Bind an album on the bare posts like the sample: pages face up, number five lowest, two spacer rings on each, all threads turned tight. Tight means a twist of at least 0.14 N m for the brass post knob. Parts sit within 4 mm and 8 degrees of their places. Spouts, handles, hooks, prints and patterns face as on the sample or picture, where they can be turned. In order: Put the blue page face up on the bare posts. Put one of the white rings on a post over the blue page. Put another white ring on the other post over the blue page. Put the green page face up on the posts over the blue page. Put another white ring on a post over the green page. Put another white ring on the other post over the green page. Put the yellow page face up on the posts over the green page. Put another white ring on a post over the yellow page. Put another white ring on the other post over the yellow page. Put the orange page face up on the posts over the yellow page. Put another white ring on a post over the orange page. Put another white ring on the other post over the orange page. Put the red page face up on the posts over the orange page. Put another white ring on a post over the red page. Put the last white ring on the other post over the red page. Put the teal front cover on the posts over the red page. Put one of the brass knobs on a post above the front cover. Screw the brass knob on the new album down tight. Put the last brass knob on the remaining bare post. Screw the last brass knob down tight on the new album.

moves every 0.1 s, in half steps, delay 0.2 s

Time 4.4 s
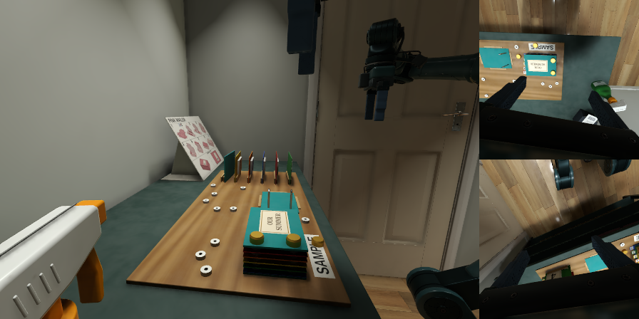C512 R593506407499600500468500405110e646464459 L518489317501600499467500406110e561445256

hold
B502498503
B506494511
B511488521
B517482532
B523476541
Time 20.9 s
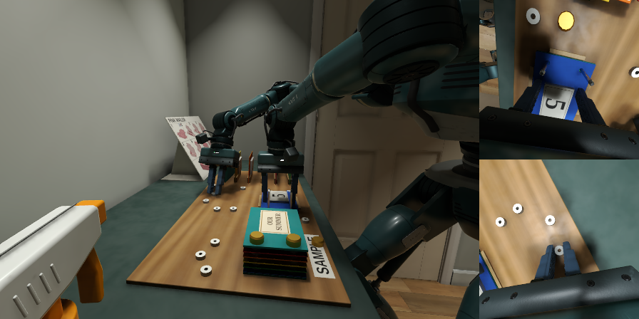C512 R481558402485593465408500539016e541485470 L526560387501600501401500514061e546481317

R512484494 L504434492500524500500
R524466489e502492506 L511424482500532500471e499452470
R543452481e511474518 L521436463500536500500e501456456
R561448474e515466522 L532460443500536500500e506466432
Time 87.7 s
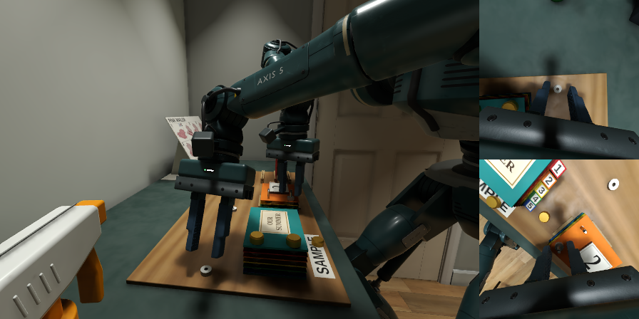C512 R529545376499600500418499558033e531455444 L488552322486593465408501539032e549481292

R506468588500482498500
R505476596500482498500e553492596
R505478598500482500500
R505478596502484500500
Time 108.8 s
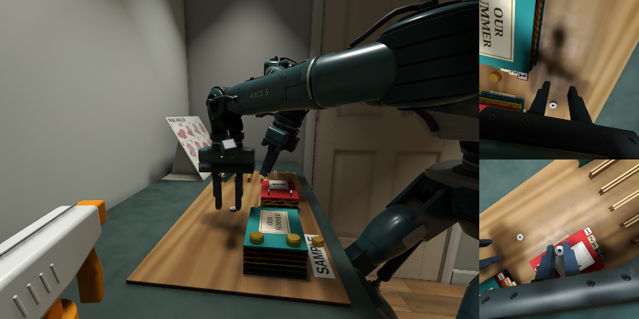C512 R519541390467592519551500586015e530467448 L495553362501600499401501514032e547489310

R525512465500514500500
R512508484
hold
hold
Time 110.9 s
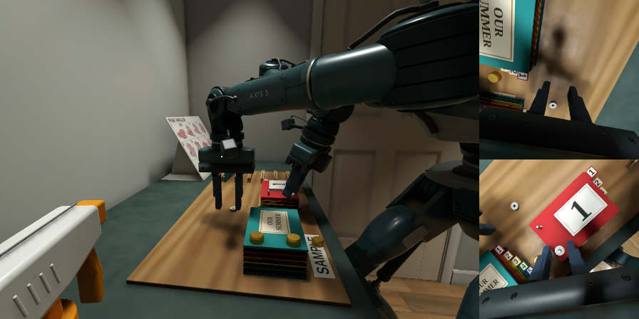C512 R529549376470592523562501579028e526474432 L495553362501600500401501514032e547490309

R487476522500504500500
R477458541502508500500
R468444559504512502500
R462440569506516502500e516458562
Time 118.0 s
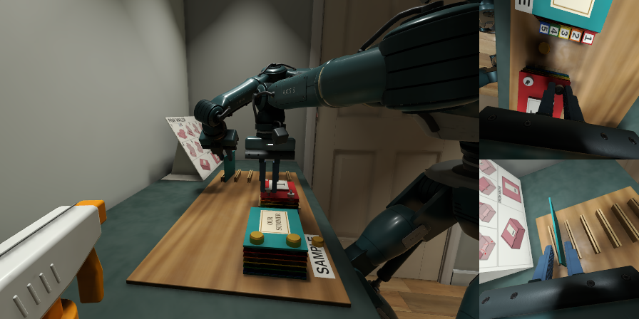C512 R489540439517571568597500475012e530474450 L518551377500600499401500514025e547491309

L500498500500498500500
L500492494498490498500
L500482486496482498500
L501476478496472496500
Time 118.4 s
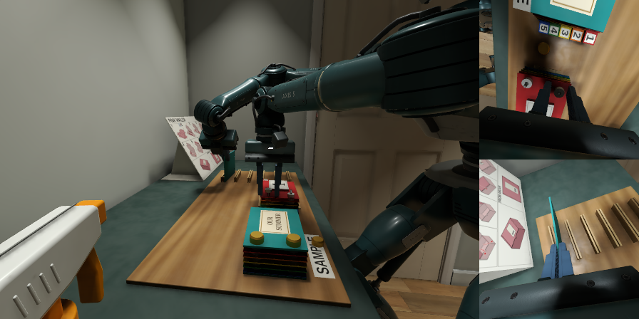C512 R489540439517571568597500475003e530474450 L518551377500600499401500513028e547491308

R500496500 L501476476496466496516e496482490
R500484500 L501480482494462494500
R500470498 L502484486494462494500
R504460496494494500500e508470516 L502488488494462494500
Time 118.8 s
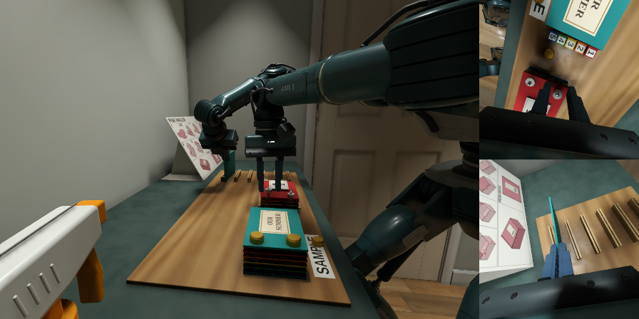C512 R489539439517571568597500475003e530473450 L518546373503600496400503491037e547488306

R510456494488488502500e513464530 L500490488494462496500
R518462491482482501500e521468545 L502490490494462496500
R522474487476476503500e527472553 L502488490494462494500
R524480485474474503500e530476555 L502490488494462494500
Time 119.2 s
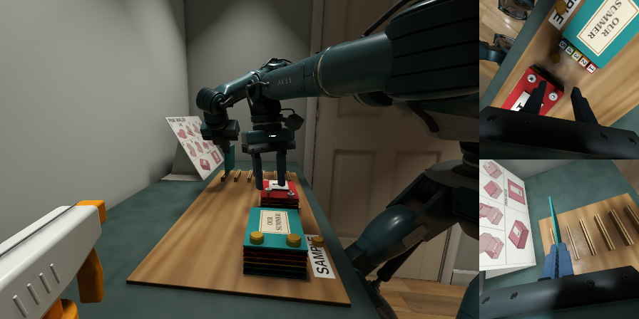C512 R490531438512575565598500481003e533466456 L519543371509599494407506463044e547487306

R524478483472474503500e534488559 L502490490496462494500
R524478483472472503500e534494555 L500490490496462496500
R524480483472472503500e537490551 L500490490494462496500
R524480483474472503500e539496551 L502490490494462494500
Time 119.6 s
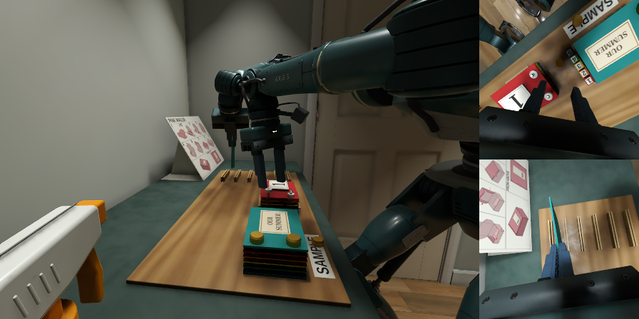C512 R495526435499587550600501501003e540463468 L519541368515599494421508439044e547487306

R522480483474474503500e541500551 L502490490494462494500
R522484483472474503500e541504547 L502490490494462494500
R522486483472474503500e541506543 L502490490494462494500
R520488483474472503500 L500490490494462496500
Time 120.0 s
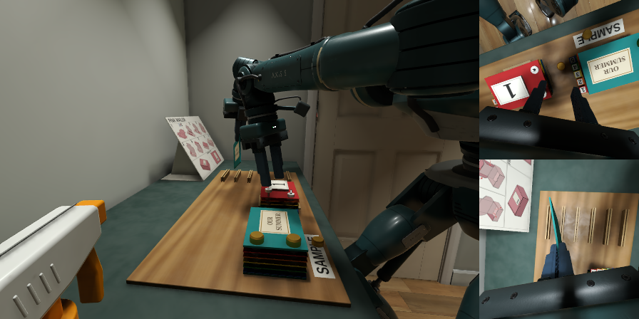C512 R500522431487594530598507521003e549463479 L519539366520598494442507419044e547487305

R518490483474472503500 L500490492494464496500
R519492481472472503500 L500488492494464494500
R518494483472472505500 L502488490494462494500
R516496482472474505500 L502490490496462496500
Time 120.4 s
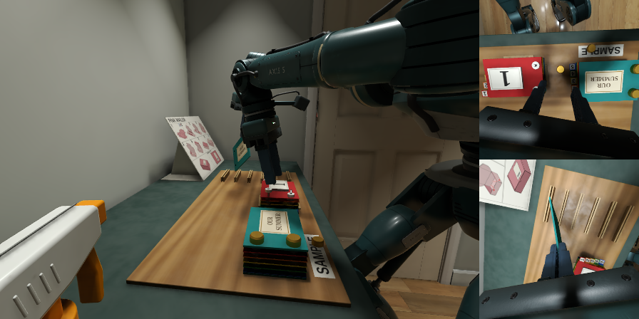C512 R504519427480598508591515538003e557465487 L520537364525597496467505406044e547486303

R514496482472474503500 L502492492496462496500
R516498482472472503500 L500490492494464494500
R516500482474472503500 L500490492494466494500
R516500482474472503500 L500492494496474496500
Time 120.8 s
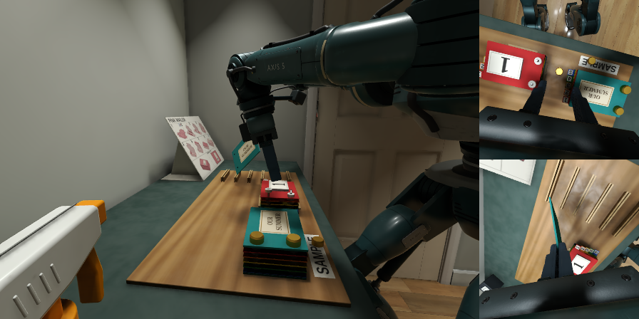C512 R508518423478596483581527551003e566469493 L520534362529596500495502400044e547487301

R514500482472472503500 L500496496498484498500
R512502484472474505500
R512504486472474505500 L500500500500498500500
R512506484472472503500
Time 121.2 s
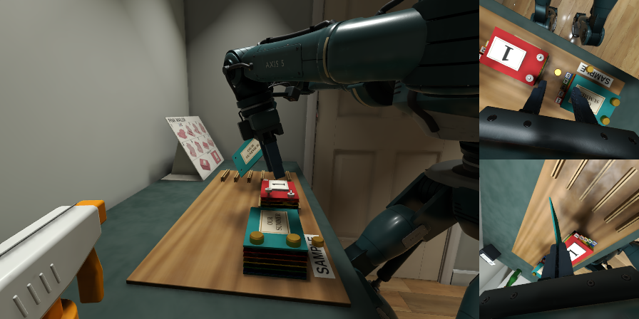C512 R511519420481590460568541560003e573472497 L520533361531595503512499401044e548487300

R512508484472472503500
R510510486474472505500
R510512486474472505500
R510514488474472503500
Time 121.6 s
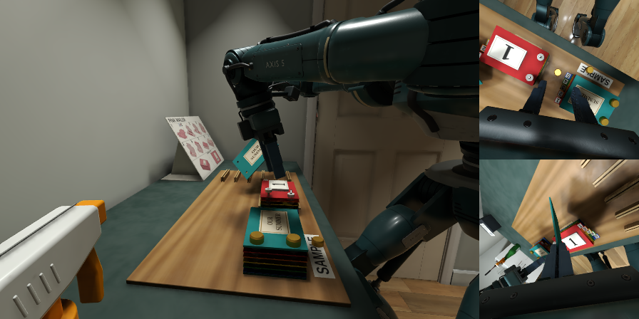C512 R514520417489579440554556563003e577475499 L520533361531595503512499401044e548487300

R510514488472472503500
R510514488472472505500
R510514488472474505500
R508516488474472505500
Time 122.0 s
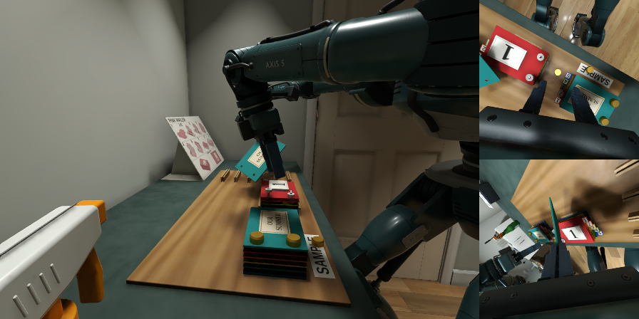C512 R516523414501565424540570560003e576476498 L520533361531595503512499401044e548487300

R508518490474472505500
R508520490472472503500
R506520490472472503500e459514479
R504522490474472505500
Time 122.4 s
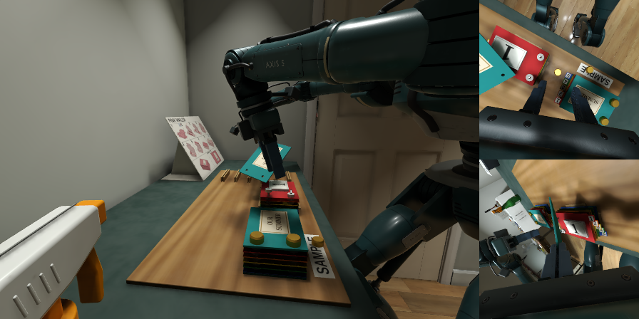C512 R518527412515549414525582551003e570479495 L520533361531595503512499401044e548487300

R504524492474472505500
R506528494472472505500
R504528494472474505500
R504528494474474505500
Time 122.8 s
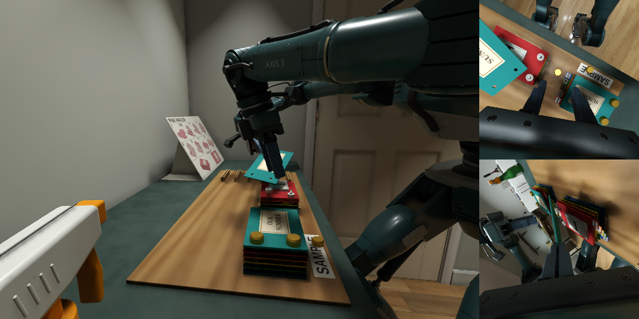C512 R519531410532532411513592538003e561484490 L520533361531595503512499401044e548487300

R504528494474472503500
R502526496474472503500
R502524496476476503500
R502518496482482503500
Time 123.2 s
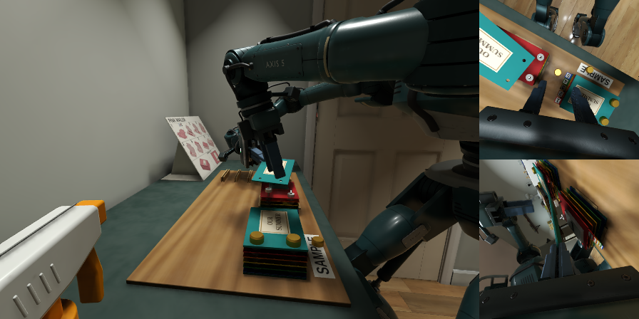C512 R520537409549516414504598520003e551493480 L520533361531595503512499401044e548487300

R502512498488488502500
hold
R502502500498498500500
R500500500
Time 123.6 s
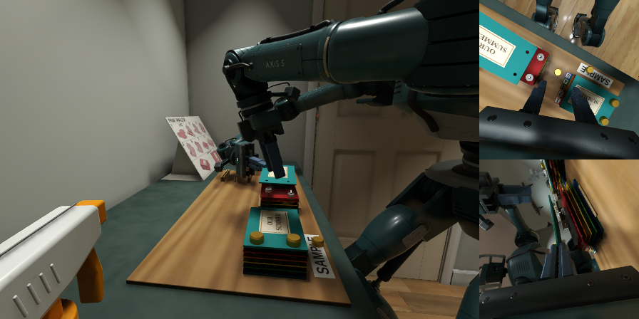C512 R520541408559507420501600509003e548498474 L520533361531595503512499401044e548487300

hold
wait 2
R500500496
R498502492
R497502482500498500500
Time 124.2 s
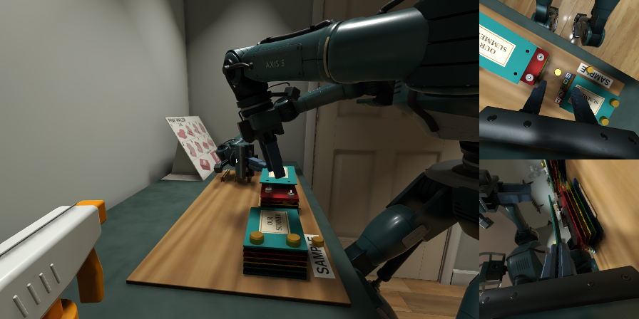C512 R520541408559506420501600508003e547498474 L520533361531595503512499401044e548487300

R495504476500496500500
R495504474500496500500
R497506478
R498510488
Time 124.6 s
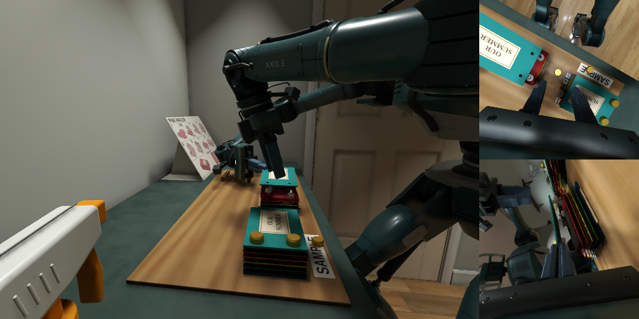C512 R519542404561507421501600509003e545499470 L520533361531595503512499401044e548487300

R498510496502500500500
R500506500504500500500
R500504500508500500500
R500504500510500498500
